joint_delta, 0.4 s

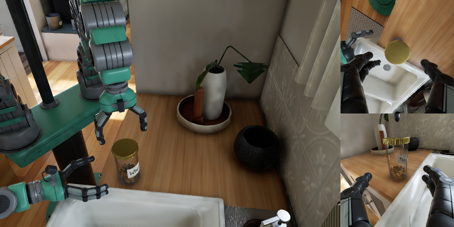R joints 26 11 30 30 27 20 -46, 550 -209 986, 41 90 -15, 91 -42 0, 112, tips 0 -65 146, 12 64 147, -12 64 147. L joints -22 13 -6 8 9 36 -91, 591 -119 1111, 0 0 -100, 54 84 0, 104, tips 0 61 145, 12 -60 147, -12 -60 147. Camera 1010 -478 1600, -45 64 -62, 81 58 1

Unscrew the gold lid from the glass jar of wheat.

R467502502504529488476490t500506500i500496500m500496500 L499497498511503488441491t500495500i500504500m500504500
